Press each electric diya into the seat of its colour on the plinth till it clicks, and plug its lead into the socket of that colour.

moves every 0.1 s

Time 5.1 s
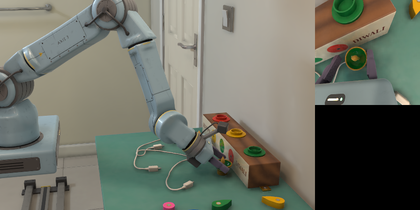C517 R547627504577564497496500400067e473523528

hold
R500499500500500500471
R501500500
hold
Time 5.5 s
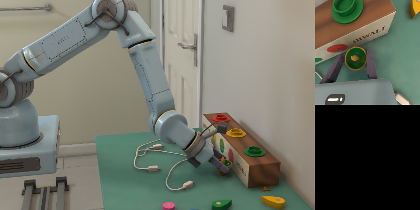C517 R547627503577564497496500400052e473523528

R500500500
hold
hold
hold
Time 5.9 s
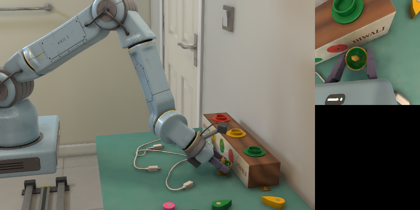C517 R547627503577564497496500400050e473523528

hold
R500495500
R499490500500499500500
R496482498500495500500
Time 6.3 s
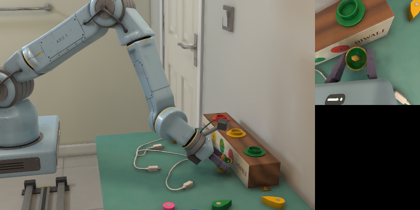C517 R547624504577564498498500400050e472522528

R494476496500490500500e479482476
R496471495501486500500e474482466
R500471495501483500500e473486460
R508475496500483500500e479494464
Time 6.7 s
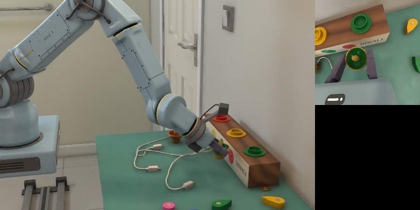C517 R546612502576563515519500402050e462515515

R513478496500484500500e489501477
R518482497500485500500e501506493
R523484498500483500500e511512501
R528487500500482500500
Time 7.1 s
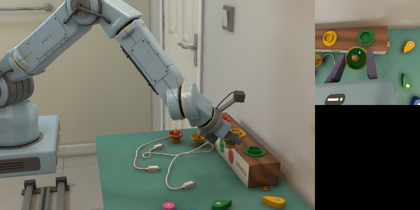C517 R555604500570563533542500409050e462517510

R530492501500481500500
R529496502500482500500
R527500503500484500500
R522503504500487500500
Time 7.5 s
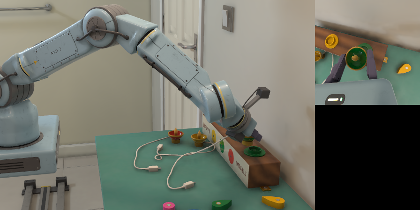C517 R567603502559563550564501423050e470530509

R514506504
R507506502500498499500
R502503502
R500501500
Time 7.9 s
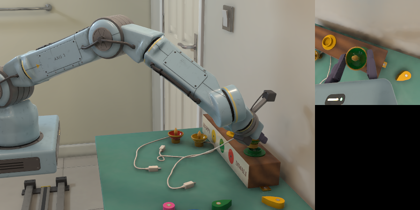C517 R569605503558563552567501425050e474537508

hold
hold
hold
hold
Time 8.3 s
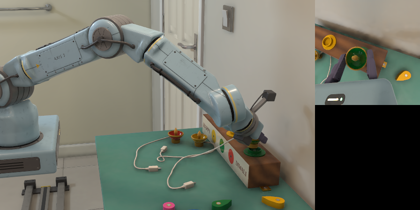C517 R569605503558563552567500425050e474537508

hold
hold
hold
hold
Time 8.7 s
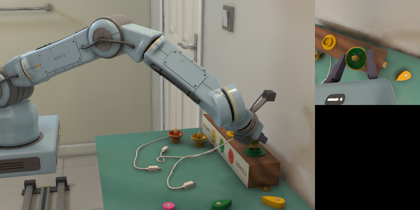C517 R569605503558563552566500425050e474537508

hold
R502501502
R505503504500500501500
R505503504
R503502503
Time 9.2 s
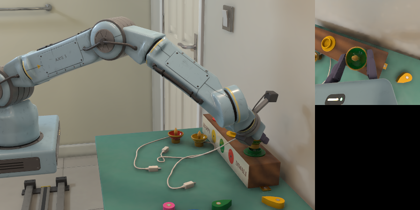C517 R571605504557564552567501425050e475538509

R501502501
R501504500
R500506500
R500506500
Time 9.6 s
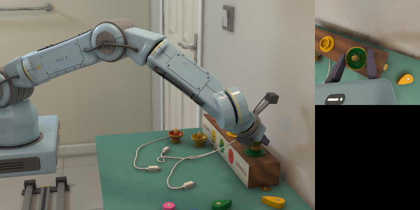C517 R571607504557564552567501425050e475539509

R500507500
R500507500
R499507500
R500510500
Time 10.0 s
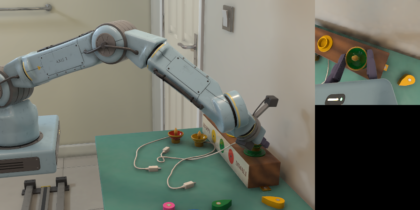C517 R571609504558563552566501425050e475540508

R500513500
R500514500
R500515500
R500515500498499501500
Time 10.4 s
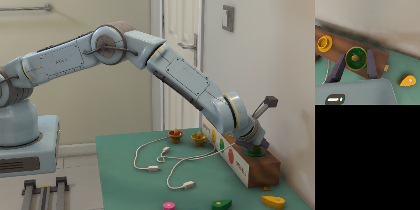C517 R571609504558562553566501425050e476541508

hold
hold
R500507500
R500501500
hold
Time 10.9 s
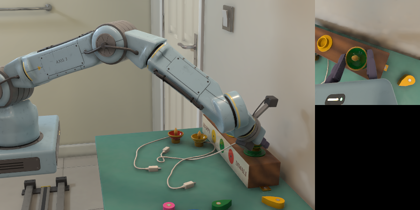C517 R571609504558563552567500426050e475540509

hold
hold
R500502500500500501512
hold
hold
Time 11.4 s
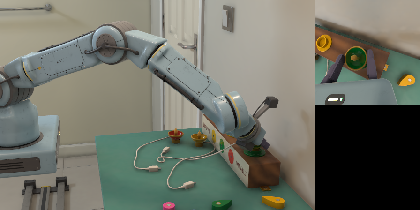C517 R571609504557564552567501425062e476540509

hold
hold
hold
R499495497
R498489494
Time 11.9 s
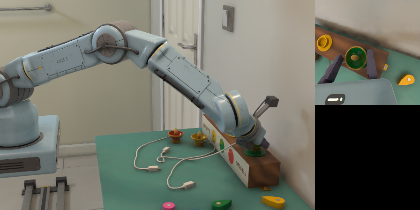C517 R571608503557564552567501426062e476540509

R491481491500501500500
R484476492500503500500
R476478501500506500500
R471485511500510500500
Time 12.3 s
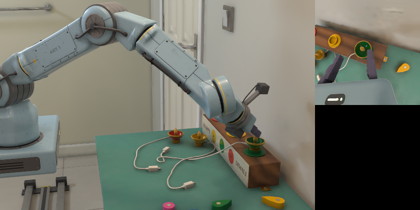C517 R563599502560564548562501421062e470529509

R468490518500512500500
R465493521499513500500
R463496524499513501504
R464499526500513501500e473468510
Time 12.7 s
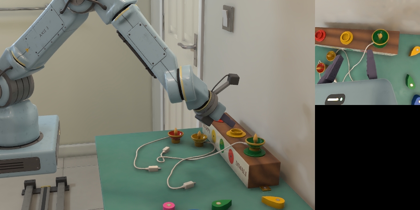C517 R548596512569564535545500411065e458510515

R468502525500512501500
R469504524500512501500e485479521
R470505526500512501500e492481536
R471505526500512500500e495484540
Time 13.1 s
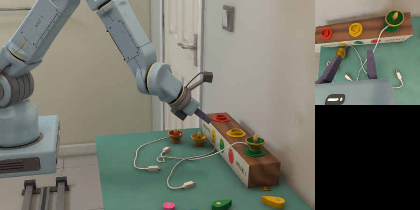C517 R534598523573565522528500404066e451500525

R472506527500513500500e495487540
R471508528500513500500e496490541
R470510530500514501500
R470513533500515501500
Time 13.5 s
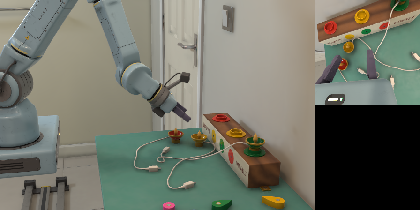C517 R521601535575565507509500400066e449495543

R471515535500515500500
R477513528500512500500
R485510519500509500500
R490509514500507500500e502506535
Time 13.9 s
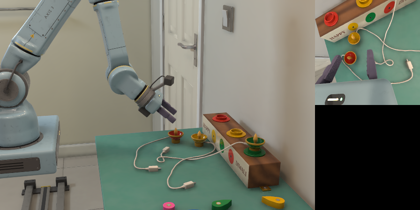C517 R512607546576565494492500400066e449496560

R491509514500506501500e501510547
R491508515500506501500e498513554
R491508515500506500500e496517558
R492510517500507500500e493524563
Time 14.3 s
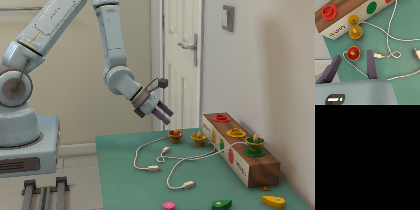C517 R508610553574566488483500401066e449501582

R493512518500507500500e489529566
R494511517500506500500e487530559
R496510514500505500500e488526546
R498507509499504500500e491518530
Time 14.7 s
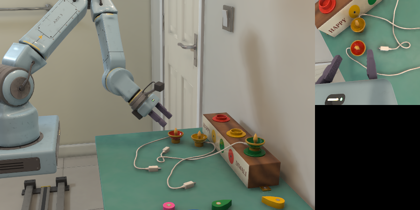C517 R506615559573566481475500403066e444513606

R499503504e496509514
Re499502504
hold
hold
R502503500
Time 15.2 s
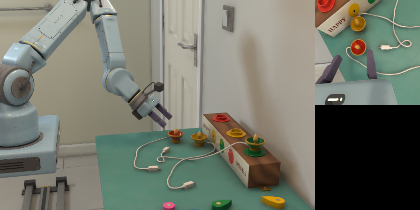C517 R506615560573566480474500403066e443515610

R505507499e506512506
R510513497e510522511
R513517497e513528513
R515519498e514530513
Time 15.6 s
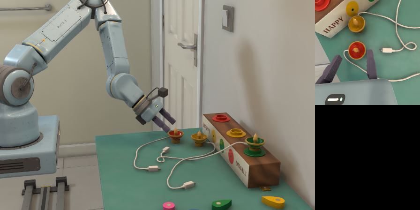C517 R510620559572566480474500403066e447523614

R514517499e511529512
R511513500e507523510
R507507501e503514507
R503503501e501506504
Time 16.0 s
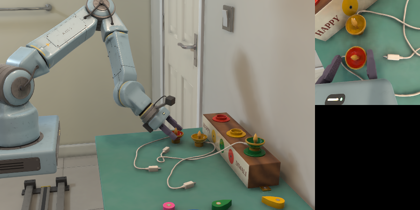C517 R515626559573566480474500403066e450533618

R501501501e500503502
hold
R500500500500500500471
hold
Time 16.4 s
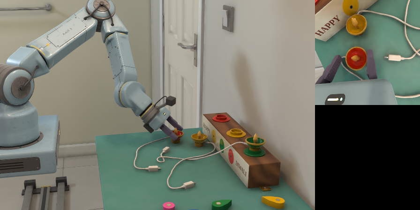C517 R515626559573566480474500403063e450534618

hold
hold
hold
hold
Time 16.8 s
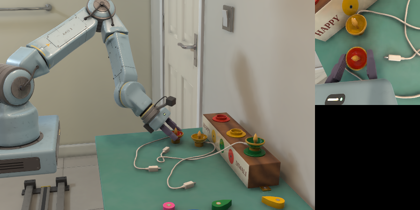C517 R515626559573566480474500403049e450534618

hold
hold
R500494500
R501488500500499500500e494492500
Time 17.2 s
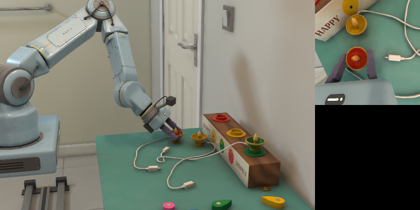C517 R515625559573566480474500403049e450533618

R505482501500493500500e496489496
R511479503500488500500e500482487
R517477504500484500500e505476477
R520478505500481500500
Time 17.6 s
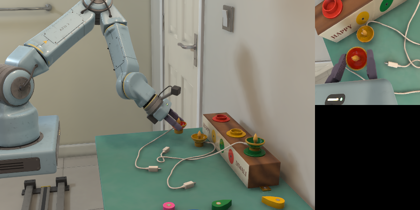C517 R520617560575566492490499401049e450526613

R522481505501481500500
R523483505501481500500e513478463
R524484505500480500500e513480462
R525484505500480500500
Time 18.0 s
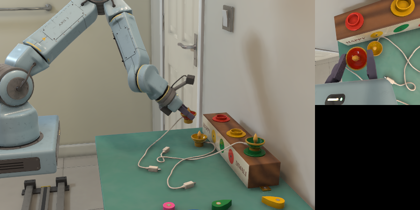C517 R529609562574566514519500402049e455516598

R525486506500480500500
R525488506500481500500
R526489505501481500500
R526491505501481500500
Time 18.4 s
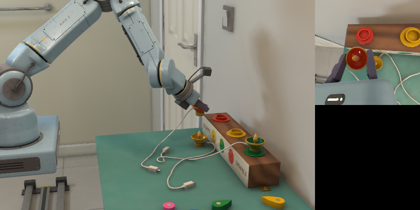C517 R540603565567566535546500411049e461514586

R526493505500480500500
R527496506500480500500
R526499505500481501500
R523503505500484501500
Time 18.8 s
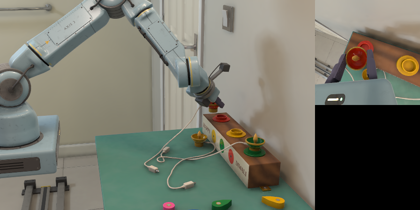C517 R551602567556566551567500426049e469519575

R516506505500490500500
R508508504501495499500
R503505502
R501502501500500500500
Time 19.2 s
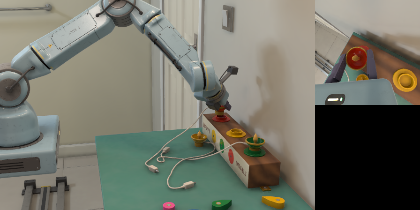C517 R557604569548566558577500436049e473524572

hold
hold
R502502503
R504503506
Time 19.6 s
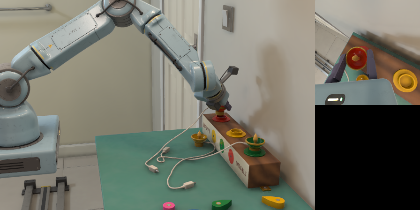C517 R557605569548566558577500436049e474524573

R504503506
R503503503
R501503501
R500504500
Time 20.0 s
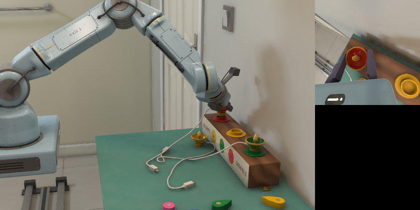C517 R558606571548566558577500436049e474526573

R500505500
R500506500
R500507500
R500506500
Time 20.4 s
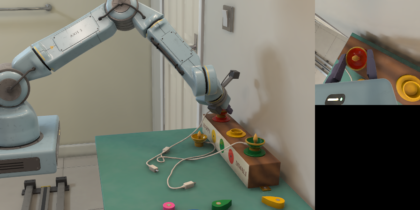C517 R558608571548566558576500436049e475527573

R500508500500500501500e503506503
R500510500e503508504
R500513500
R499515501
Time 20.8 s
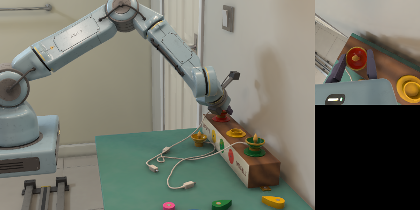C517 R558609571548565558576501435049e476529574

hold
hold
R499508500
R500501500
